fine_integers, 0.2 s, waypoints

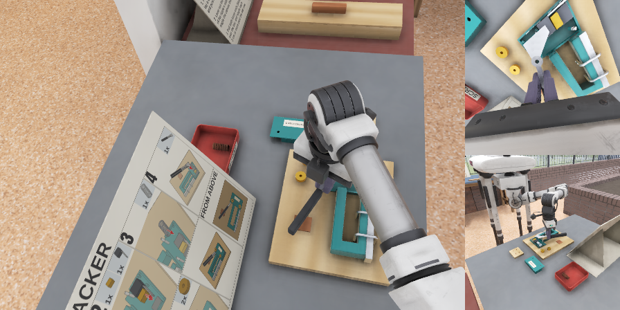R 678 14 69, 1 0 -100, -95 32 -1, 7. Base. Camera 639 393 741, 28 -49 -83, -94 -33 -13
67773,1450,6943,-18328,25476,-70,718,0,0,0

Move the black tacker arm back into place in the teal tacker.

67771,1467,6826,-18355,25488,-156,0,0,-1,0
